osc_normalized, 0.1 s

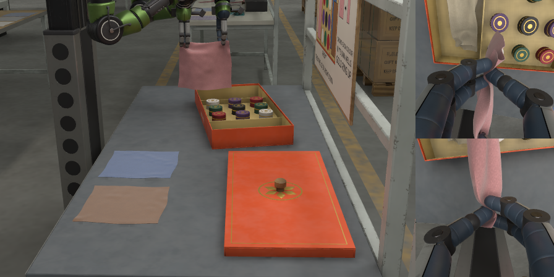R 311 58 1087, -1 0 -100, 24 -97 0, 0, tips 0 0 143, 12 8 147, -12 13 143. L 459 95 1090, 0 0 -100, 24 -97 0, 0, tips 0 9 145, 12 0 146, -12 -1 147. Base. Camera 672 -2089 1480, -12 93 -34, 99 12 -2

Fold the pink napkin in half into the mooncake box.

[0.078, 0.027, 0.001, 0.000, 0.000, 0.000, 1.00, 0.000, 0.000, 0.000, 0.000, 0.000, 0.000, 0.000, 0.000, 0.000, 0.082, 0.031, 0.000, 0.000, 0.000, 0.000, 1.00, 0.000, 0.000, 0.000, 0.000, 0.000, 0.000, 0.000, 0.000, 0.000, 0.000, 0.000, 0.000]
